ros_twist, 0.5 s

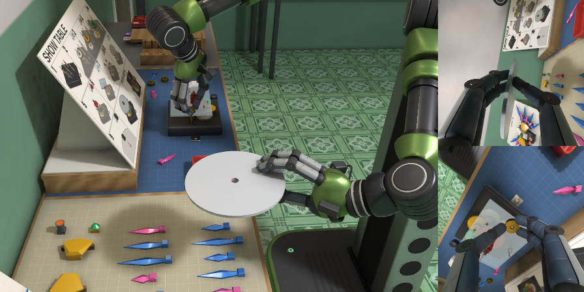R 496 -71 79, -1 0 -100, 72 70 0, 14, tips 0 -16 144, 12 15 146, -12 15 146. L 384 336 177, 88 -45 17, 15 -8 -98, 0, tips 0 9 144, 12 -7 146, -12 -6 146. Base. Camera 528 928 625, -9 -83 -56, -100 9 2

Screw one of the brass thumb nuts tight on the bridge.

right_twist: {linear: {x: -0.001, y: -0.001, z: 0.001}, angular: {x: 0.00, y: 0.00, z: 0.00}}
right_gripper: {position: 0.029}
right_thumb: {thumb_x: 0.000, thumb_y: -0.056, thumb_z: 0.021}
right_index: {index_x: 0.000, index_y: 0.047, index_z: 0.014}
right_middle: {middle_x: 0.000, middle_y: 0.054, middle_z: 0.015}
left_twist: {linear: {x: 0.000, y: 0.000, z: 0.000}, angular: {x: 0.00, y: 0.00, z: 0.00}}
left_gripper: {position: 0.000}
left_thumb: {thumb_x: 0.000, thumb_y: 0.000, thumb_z: 0.000}
left_index: {index_x: 0.000, index_y: 0.000, index_z: 0.000}
left_middle: {middle_x: 0.000, middle_y: 0.000, middle_z: 0.000}
cmd_vel: {linear: {x: 0.000, y: 0.000}, angular: {z: 0.000}}
